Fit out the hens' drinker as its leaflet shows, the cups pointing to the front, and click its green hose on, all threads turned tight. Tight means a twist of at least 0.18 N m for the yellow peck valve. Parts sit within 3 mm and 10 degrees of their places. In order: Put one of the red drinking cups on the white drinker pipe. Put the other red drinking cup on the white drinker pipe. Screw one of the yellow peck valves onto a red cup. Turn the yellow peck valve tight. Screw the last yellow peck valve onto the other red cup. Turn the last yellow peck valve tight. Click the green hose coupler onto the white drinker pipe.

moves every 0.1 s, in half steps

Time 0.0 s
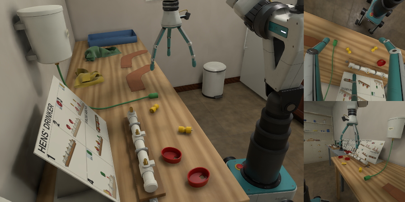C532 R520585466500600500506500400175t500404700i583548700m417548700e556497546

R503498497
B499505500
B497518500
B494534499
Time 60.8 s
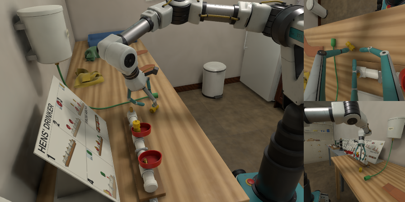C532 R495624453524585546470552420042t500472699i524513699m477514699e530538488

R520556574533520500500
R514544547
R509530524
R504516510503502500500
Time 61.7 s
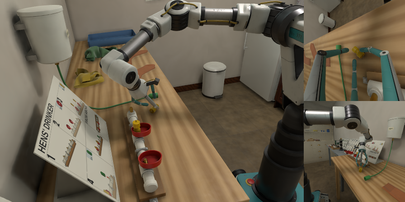C532 R497633464529578556464563431042t500472699i524513699m477514699e529543488

R503524500
R503532500501504501500
R504536499
R504532499
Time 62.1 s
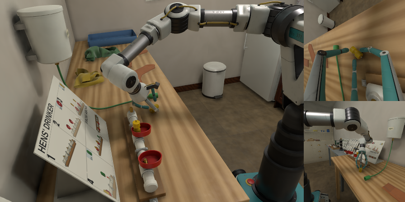C532 R497638465530578555462563432042t500472699i524513699m477514699e529546488

R501524499
R501516499t500502500i498499500m501499500
Rt500508500i493496500m506496500
Rt500503500i499500500m501499500
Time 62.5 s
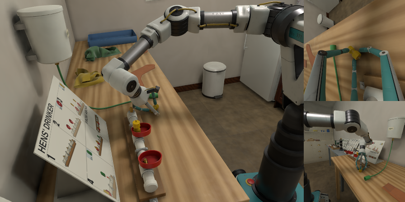C532 R497642465530578555462563432036t500475699i521511699m478512699e529549487

Rt500504499i494498499m506497499
Rt500505498i493497497m506497498
R501492499t500507498i491496498m508496498
R501482499t500508498i493495498
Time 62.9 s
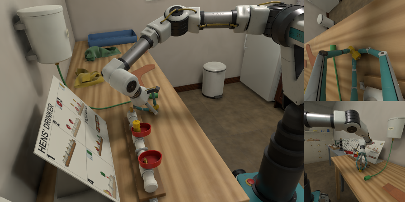C532 R497642465530578555462563432030t500477699i518511698m483510698e529549487

R503466497t500508498i492494498m508496498
R503452497i490494497m510495497
R504454499t500506499i487495496m511495497
R503462500t500507499i486495496m512494497
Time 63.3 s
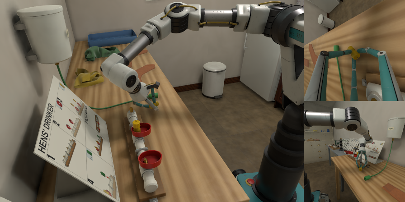C532 R497636465530578555462563432023t500484697i517507698m484508698e529545488

R503476500t500508498i485494495m514494496
Ri484493495m516493495
Rt500509497i483492494m518493494
hold
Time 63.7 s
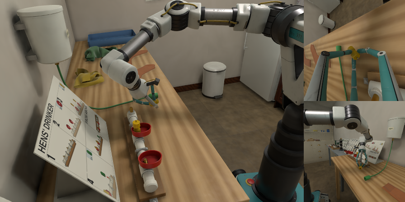C532 R498633465530578555462563432022t500485697i516508698m484507698e529544489

hold
R502484487497496497500i482492494
R501472475493488493500
R500458456482464484500
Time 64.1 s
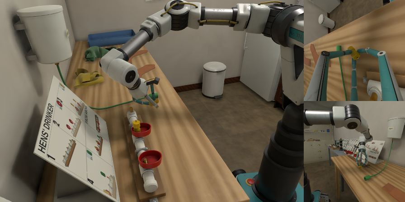C532 R497632463530578555464562431021t500485697i516508698m484508698e529543488

R501454445471440475500
R503454438463420466500
R504458439459406462500
R504462439461398460500
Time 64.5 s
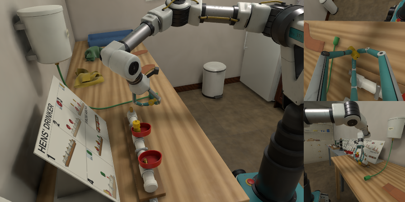C532 R497625454523583550505551414021t500485697i516508698m484508698e529539488

R502464441462394462500
R504466439465392465500m519493493
R503466438466390466500
R504468439470388468500e504478502
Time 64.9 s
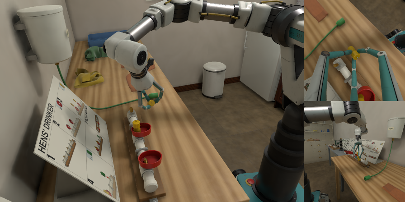C532 R496620444512590543563526427021t500485697i517508698m484508698e530536489

R503468438474388472500e503480497
R504470436478386474500
R504470436481384477500
R503472438484382480500
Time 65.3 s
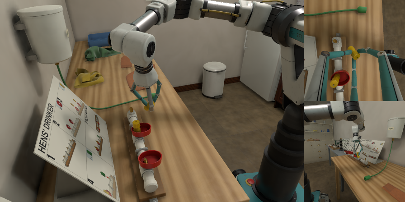C532 R496616434502594535597507478021t500485697i517508698m484508698e531532488

R503472438487382482500
R504474436491382484500
R504474436493382487500
R506476435498380489500
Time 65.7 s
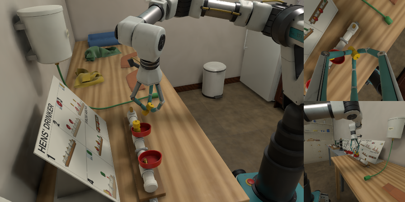C532 R495612423490596526590498543021t500485697i517508698m484508698e531531487

R504478436502380493500
R503478435504380496500m519494493e502486490
R503480435507380499500
R504480434511380500500
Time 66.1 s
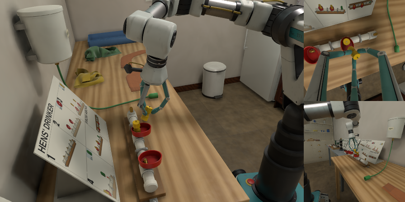C532 R494609412479596517544494590021t500485697i517508699m484508698e531528485

R504482434514380503500
R503484432517382506500
R501486434521382508500
R503488432525384512500
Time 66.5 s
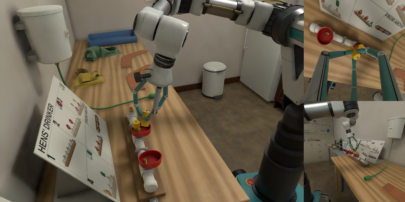C532 R494607401468594508479485597021t500485697i517507699m485508698e531527482

R503490432528384515500i481493494
R503492432530386518500
R503494432535386520500e503484470
R503500432537388523500
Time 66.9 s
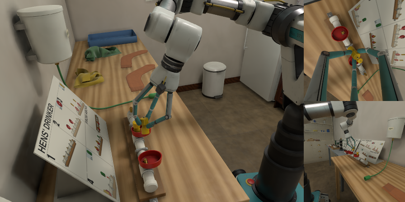C532 R493605390457590499428467562021t500485697i517508699m485508698e531525478

R503504432540390526500
R504514434541398527500
R501522436540408526500i480494493
R502536443533426521500
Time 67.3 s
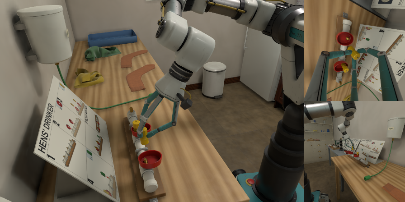C532 R493607378448585491415448504021t500485697i517508699m485508698e532523471

R502544452525446518500
R501544466515468511500
R502534479508484506500
R502520490
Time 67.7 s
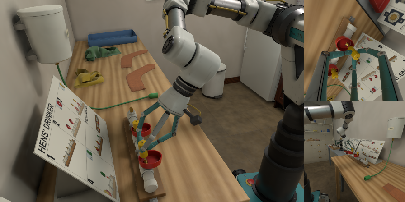C532 R492614372444582487421443478021t500486697i517508699m484508698e531525465

hold
hold
hold
hold
R503498497497502500500
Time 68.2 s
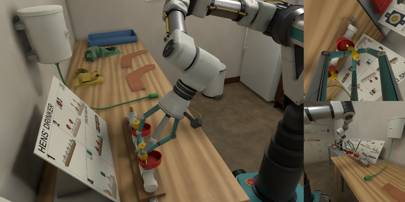C532 R492615372444582487421443477021t500486697i517508699m484508698e531526465

R506500497496508498500
R507504499493510498500
R506506497
R504508499
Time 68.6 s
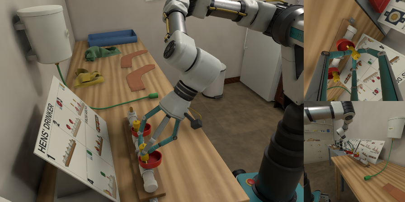C532 R493616371444582487420443482021t500486697i517508699m484508698e531526465

R501510499
R501512499
R503512497
R503510497
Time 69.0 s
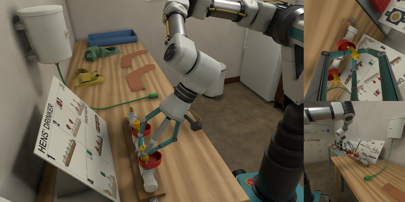C532 R493617372444582487420443483021t500486697i516509699m484509698e531527465

R501498499t500506498i480493493m519493493
hold
hold
hold
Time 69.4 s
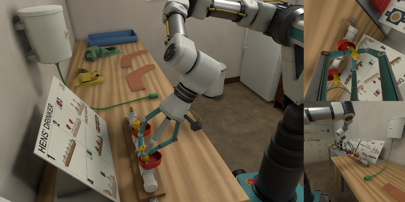C532 R493617372444582487420443482021t500486697i516509699m484509698e531527465

hold
hold
R503496497
R503494497
R501492499
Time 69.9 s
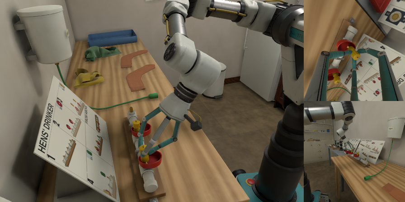C532 R493617371444582487420443483021t500486697i516509699m484509698e531527465

hold
R497496500
R499502499
R499506499m520494493
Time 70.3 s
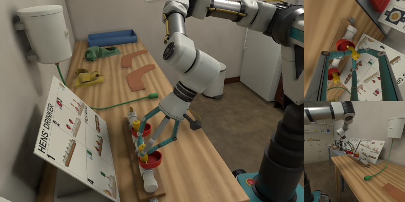C532 R492617372444582487420443483021t500486697i516509699m484509698e531527465

R501510499
R501510499
R503512497
R501498499
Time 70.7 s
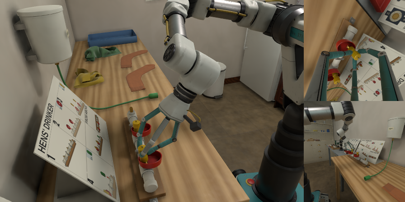C532 R492618372444582487420442483021t500488696i517510699m484510698e531528465

Rt500504500m519492493
hold
Ri479491492m520492493
hold
